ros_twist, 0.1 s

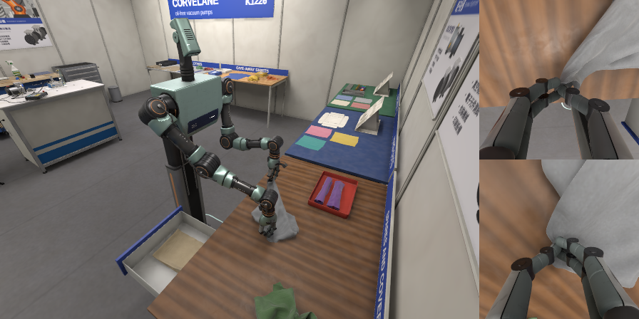R 573 -103 818, 1 1 -100, 50 86 2, 0, tips 0 -5 146, 12 2 147, -12 2 147. L 441 206 916, 0 0 -100, -11 -99 0, 0, tips 0 6 144, 12 -6 146, -12 -5 145. Base. Camera 857 -748 1716, -47 69 -55, 83 56 -2

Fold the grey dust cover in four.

right_twist: {linear: {x: 0.000, y: 0.000, z: 0.000}, angular: {x: 0.00, y: 0.00, z: 0.00}}
right_gripper: {position: 0.000}
right_thumb: {thumb_x: 0.000, thumb_y: 0.106, thumb_z: -0.047}
right_index: {index_x: 0.000, index_y: -0.082, index_z: -0.038}
right_middle: {middle_x: 0.000, middle_y: -0.080, middle_z: -0.039}
left_twist: {linear: {x: 0.000, y: 0.000, z: 0.000}, angular: {x: 0.00, y: 0.00, z: 0.00}}
left_gripper: {position: 0.000}
left_thumb: {thumb_x: 0.000, thumb_y: 0.000, thumb_z: 0.000}
left_index: {index_x: 0.000, index_y: 0.000, index_z: 0.000}
left_middle: {middle_x: 0.000, middle_y: 0.000, middle_z: 0.000}
cmd_vel: {linear: {x: 0.000, y: 0.000}, angular: {z: 0.00}}
